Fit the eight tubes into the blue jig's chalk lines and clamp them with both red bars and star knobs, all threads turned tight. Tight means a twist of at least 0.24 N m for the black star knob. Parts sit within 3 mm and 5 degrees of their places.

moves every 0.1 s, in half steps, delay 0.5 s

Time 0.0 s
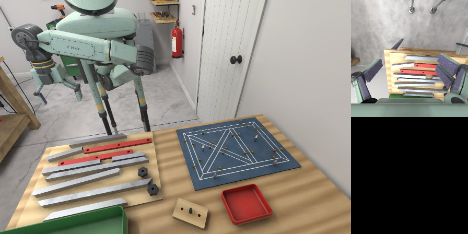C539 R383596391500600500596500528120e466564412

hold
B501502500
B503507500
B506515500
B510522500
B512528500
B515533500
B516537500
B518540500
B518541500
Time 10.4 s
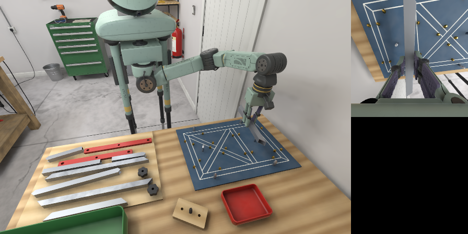C539 R581619383499600500400499490020e544581462

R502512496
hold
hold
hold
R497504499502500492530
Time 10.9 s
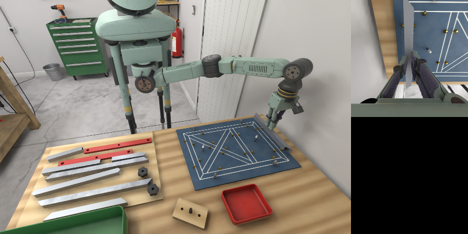C539 R604625383500600500402500479000e545585448

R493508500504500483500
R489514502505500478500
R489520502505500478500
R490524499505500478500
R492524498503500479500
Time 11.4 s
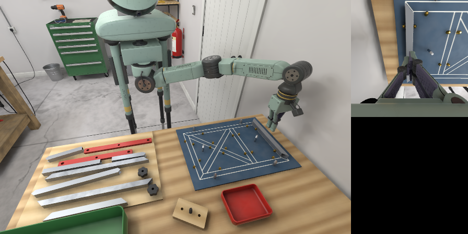C539 R604626383501600500402501479000e545586448

R497522499501500487500
R503522501
R506522501
R506522501
R504518502
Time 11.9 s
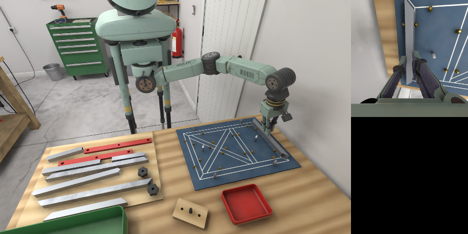C539 R601631383521598505405521479018e545585458

R504516502
R503510501
R502508499
hold
R500502500500500500470
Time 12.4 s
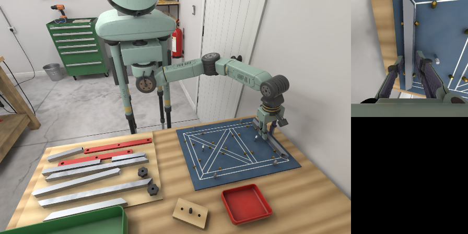C539 R602637383524597505405525479030e546587460

hold
hold
hold
hold
hold
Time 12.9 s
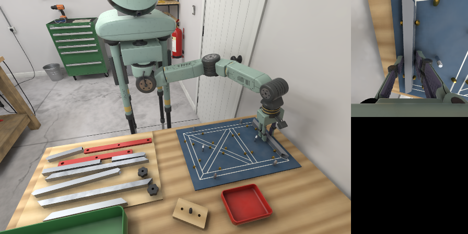C539 R603639383524597505405525479030e546588460

hold
hold
hold
hold
R500494500499500510500
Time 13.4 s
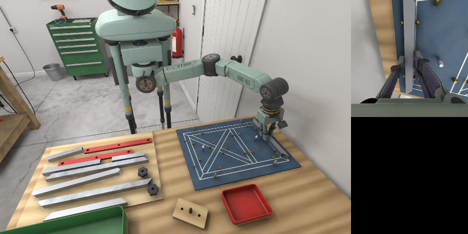C539 R603639384524597505405525479021e546588460

R502488499496500519500
R503478498495500522500
R505470497495500522500
R506462491496500519500
R506464491496500519500
R503474493498500511500
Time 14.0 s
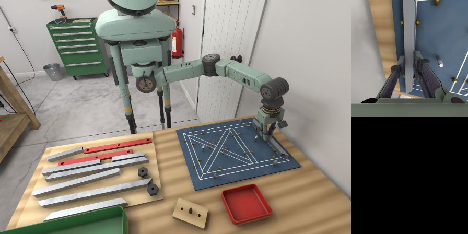C539 R603639384522597505405522479021e546588459

R502484496
R501492497500500500500
R500496500
hold
hold
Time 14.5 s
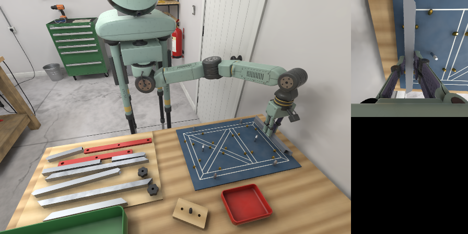C539 R604632382502600501402502479020e545588449

hold
hold
hold
R500506500502500492500
R498514501504500483500
R496520500504500481500
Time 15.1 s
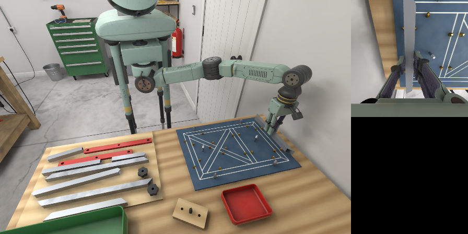C539 R604630382500600500402500479020e545587447

R494522499502500482500
R497522499
R500520500
R500516500
R500516500
R500512500
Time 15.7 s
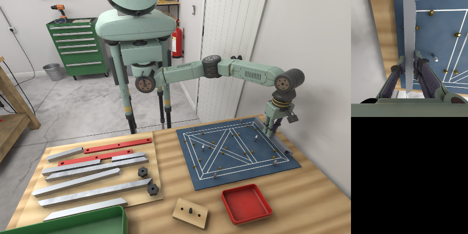C539 R604633382511599502403512479020e546587452

R500510500
hold
hold
hold
R500500500502500499510
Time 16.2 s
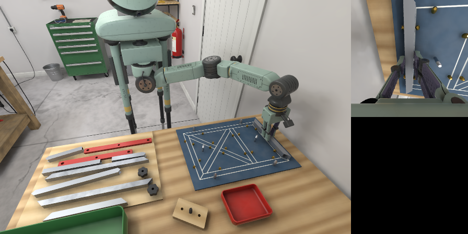C539 R604638382514599503403514479020e546589455

R500500500502500499507
hold
hold
hold
hold
R500474500499500506500
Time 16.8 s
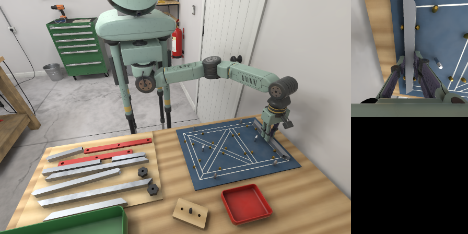C539 R604639382514599503403515479022e546589455

R494446499498500511500
R476422492496500512500
R451414484497504514500
R421432470499512513500
R396458460499518513500
R385482458498522508500
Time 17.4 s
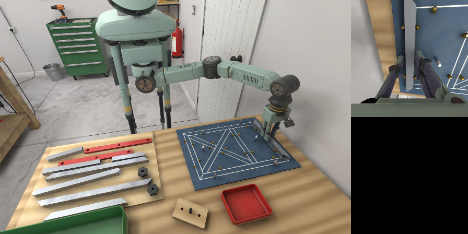C539 R604635381512599503403512479027e546589454

R382492457500526504500
R379498457501530502500
R379500457501530502500
R379502457498532501500
R378502455498534501500
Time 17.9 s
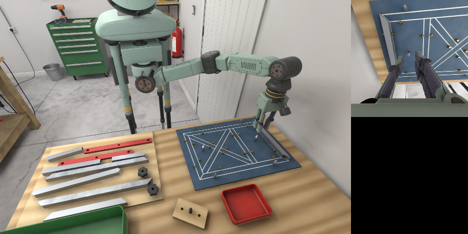C539 R585619375501600500401501488027e544581452

R382502457501536502500
R381502456501538502500
R379502457501540502500
R379500457499540503500
R379500457499538503500
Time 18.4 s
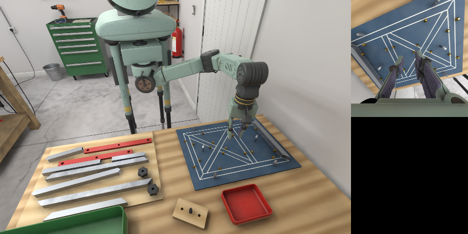C539 R554618363501600500401501515027e543579451

R379500457498538501500
R382502457500540500500
R381500456500540500500
R381500456500538500500
R381500456498538501500
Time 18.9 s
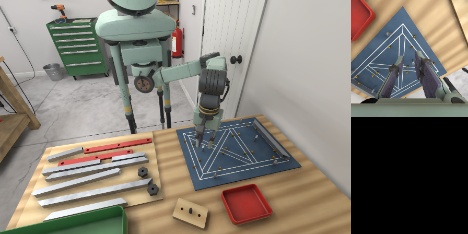C539 R522618352500600500413500548027e541578439

R379500457499536503500
R383500459501534502500
R385500458500532500500
R384500456498530501500
R379500457498530501500
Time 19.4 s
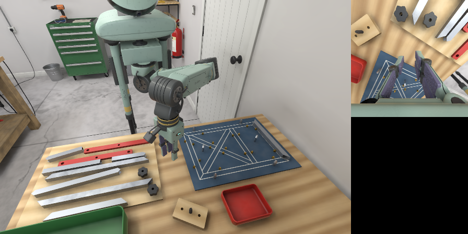C539 R491619340501600500435500576027e533577420

R383500459498526501500
R386500460498524501500
R400500463498518501500
R422500472498514501500
R446502480498508501500
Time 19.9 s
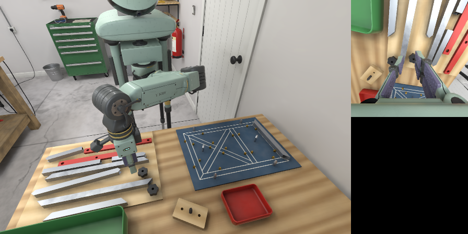C539 R459619328500600501461499592027e517577398

R474500489498504501500
hold
hold
hold
hold
